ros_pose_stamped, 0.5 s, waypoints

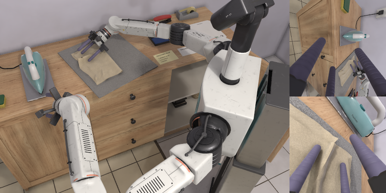R 847 -299 841, 48 75 -45, 24 38 89, 80. L 699 182 978, 72 -34 -61, 55 -26 79, 81. Camera 101 748 1855, 22 -63 -74, -94 -35 2
right_pose: {position: {x: 0.8472, y: -0.2991, z: 0.8413}, orientation: {x: 0.239, y: 0.817, z: 0.504, w: 0.147}}
right_gripper: {position: 0.0796}
left_pose: {position: {x: 0.6993, y: 0.1821, z: 0.9781}, orientation: {x: 0.758, y: 0.481, z: 0.237, w: 0.372}}
left_gripper: {position: 0.0810}

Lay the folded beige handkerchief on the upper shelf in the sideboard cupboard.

right_pose: {position: {x: 0.8458, y: -0.3005, z: 0.8331}, orientation: {x: 0.240, y: 0.818, z: 0.502, w: 0.146}}
right_gripper: {position: 0.0603}
left_pose: {position: {x: 0.6998, y: 0.1820, z: 0.9778}, orientation: {x: 0.758, y: 0.481, z: 0.236, w: 0.372}}
